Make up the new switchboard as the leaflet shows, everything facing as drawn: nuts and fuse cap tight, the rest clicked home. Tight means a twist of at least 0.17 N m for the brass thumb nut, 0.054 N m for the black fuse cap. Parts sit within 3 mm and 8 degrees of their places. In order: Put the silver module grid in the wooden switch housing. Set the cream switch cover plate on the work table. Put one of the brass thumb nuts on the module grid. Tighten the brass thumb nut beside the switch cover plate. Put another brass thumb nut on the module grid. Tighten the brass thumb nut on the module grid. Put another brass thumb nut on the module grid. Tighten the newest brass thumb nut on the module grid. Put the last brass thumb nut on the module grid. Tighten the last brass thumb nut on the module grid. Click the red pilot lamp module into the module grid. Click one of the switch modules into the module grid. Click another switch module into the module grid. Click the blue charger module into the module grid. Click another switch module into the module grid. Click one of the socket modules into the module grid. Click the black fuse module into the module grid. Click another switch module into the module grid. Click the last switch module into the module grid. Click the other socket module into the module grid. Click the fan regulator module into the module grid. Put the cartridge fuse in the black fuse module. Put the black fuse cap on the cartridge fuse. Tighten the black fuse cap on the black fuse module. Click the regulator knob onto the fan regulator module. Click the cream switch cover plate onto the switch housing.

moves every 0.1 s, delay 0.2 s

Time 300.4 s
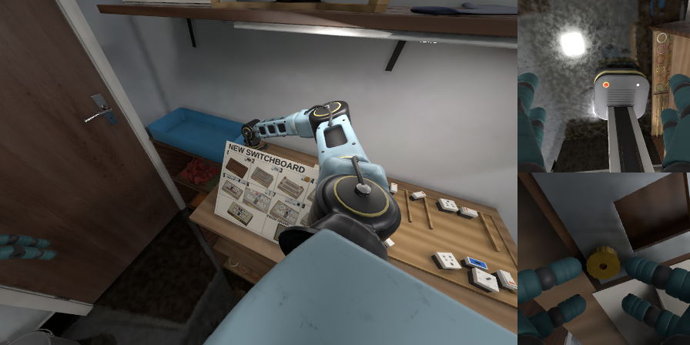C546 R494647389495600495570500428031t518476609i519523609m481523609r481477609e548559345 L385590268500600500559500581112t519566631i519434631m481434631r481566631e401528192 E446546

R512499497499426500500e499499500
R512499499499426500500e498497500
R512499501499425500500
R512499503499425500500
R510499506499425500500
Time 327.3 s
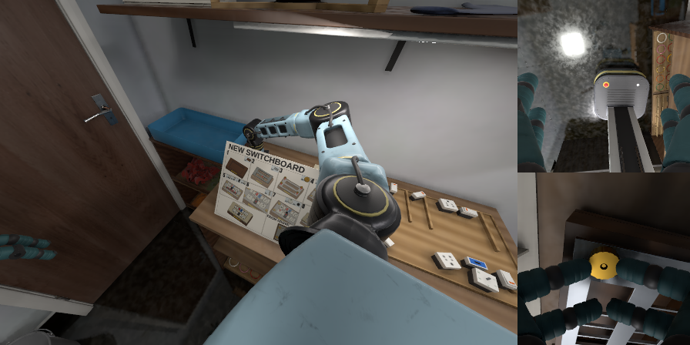C546 R502647391508600497532500595017t518484608i519517608m481510604r481491604e548559345 L385590268500600500559500581112t519566631i519434631m481434631r481566631e401528192 E446546

R490500493500575500500t500501500i500497499r500496503
R489500495500575500500i500498499m500504502
R489499497500575500500r500497502e496499502
R489499500500575500500i500497499r500499501e495498502
R489499502500575500500m500500501
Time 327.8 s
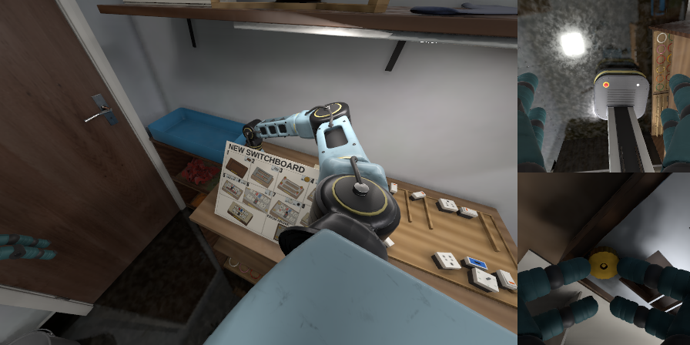C546 R498647388502600491598500521018t518483609i519518609m481513606r481487607e548559345 L385590268500600500559500581112t519566631i519434631m481434631r481566631e401528193 E446546

R490500504500575500500t500503498i500496498m500499499r500501499
R491500506500575500500
R493500508500575500500m500499499
R495499509500575500500t500503499
R498499510501575500500
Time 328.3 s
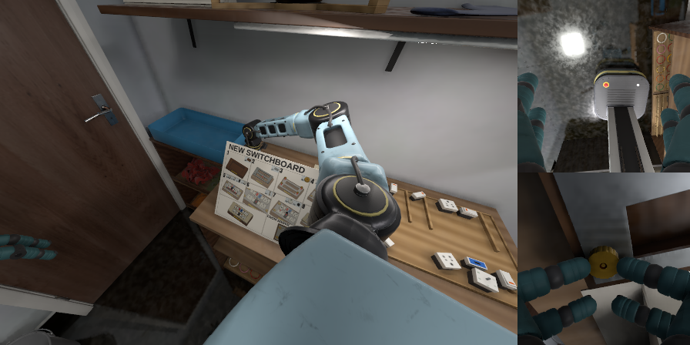C546 R494647390493600494561500421018t518483608i519517608m481514607r481486607e548559345 L385590268500600500559500581112t519566631i519434631m481434631r481566631e401528192 E446546

R500499510501575500500i500496498r500501500e497496501
R503500510501575500500
R505499510500575500500
R507499509500575500500
R509499507501575500500
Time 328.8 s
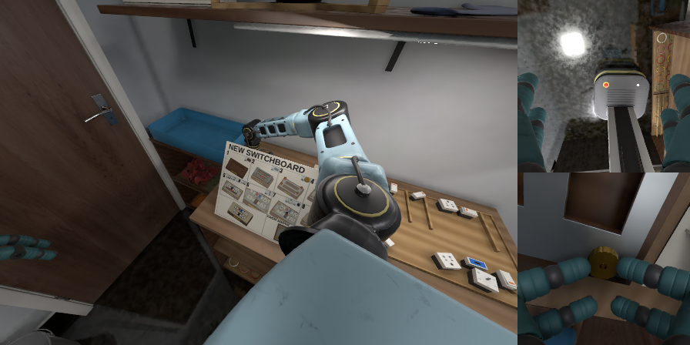C546 R493647394492600503464500407018t518483609i519517608m481514607r481487607e547558345 L385590268500600500559500581112t519566631i519434631m481434631r481566631e401528192 E446546

R511499505501575500500i500497499r500499501
R512499503501575500500m500501501
R512500500501574500500t500502499
R511500499501564500500r500499500e497498501
R509500498501551500500e495497502
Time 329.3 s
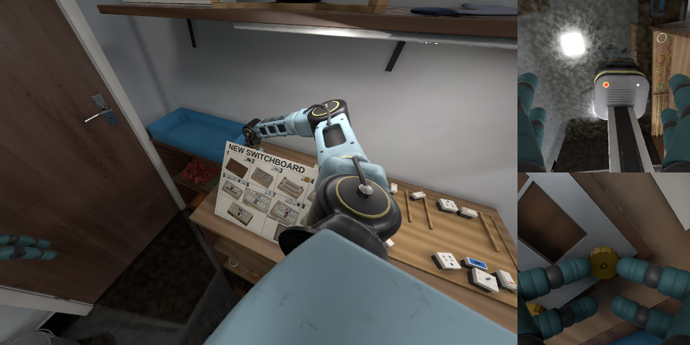C546 R497647398499600508401500483018t518483609i519517609m481514607r481487607e547558345 L385590268500600500559500581112t519566631i519434631m481434631r481566631e401528192 E446546

R506499498500532500500i500497499r500499500
R503499498500517500500
hold
hold
hold
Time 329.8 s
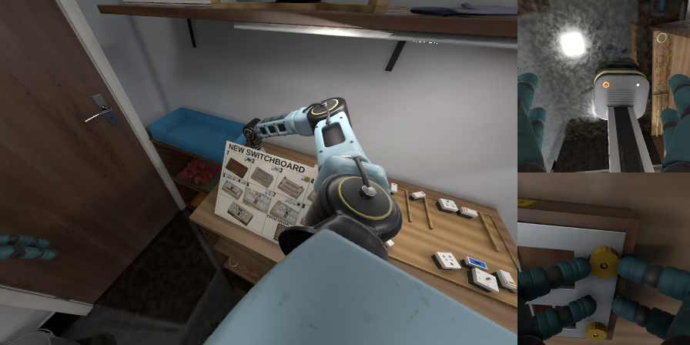C546 R500647398503600507407500537018t518483609i519518609m481514607r481486608e547557345 L385590268500600500559500581112t519566631i519434631m481434631r481566631e401528193 E446546

hold
R500500499500497500500t500501500i500498499
R499500499500492500500t500501500i500500499
R497499499500483500500t500498500i500502500m500502500r500498500
R495499500500471500500t500495500i500504500m500505500r500495500
R492499499500454500500t500493500i500506501m500508501r500492501
